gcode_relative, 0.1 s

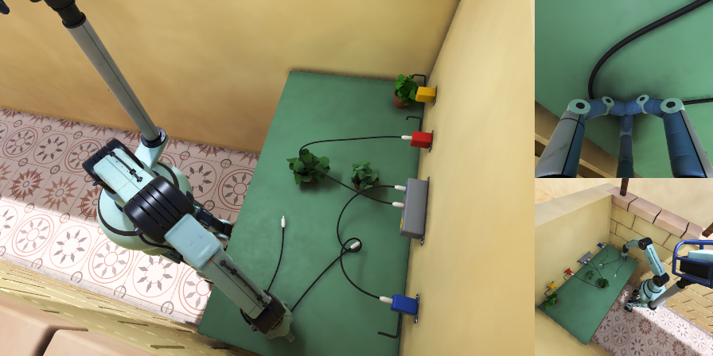R 505 -250 -1, 4 -3 -100, 90 44 2, 1, tips 0 -4 132, 7 4 132, -8 9 132. Base. Camera 637 -284 1043, -26 42 -87, 95 28 -15

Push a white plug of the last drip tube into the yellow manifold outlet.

G91 G1 X-19.7 Y-0.5 Z-0.1 A-0.1 B-0.3 C-2.1 S0.4
